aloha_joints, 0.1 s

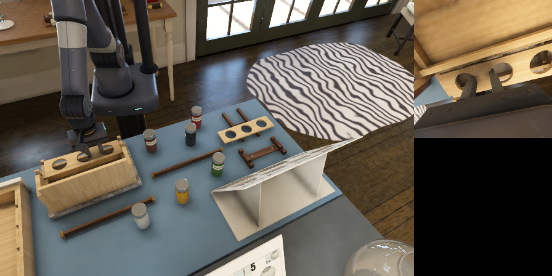R joints 9 33 105 -2 42 -23, 433 -64 77, 0 -2 -100, 26 -97 2, 30. Torso joints 542. Base. Camera 1051 166 820, -63 18 -75, 21 98 5
[0.160, 0.574, 1.827, -0.028, 0.734, -0.398, 0.27, 0.542, 0.000, 0.000, 0.000]

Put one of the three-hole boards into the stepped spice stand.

[0.157, 0.585, 1.829, -0.029, 0.720, -0.394, 0.00, 0.542, 0.000, 0.000, 0.000]
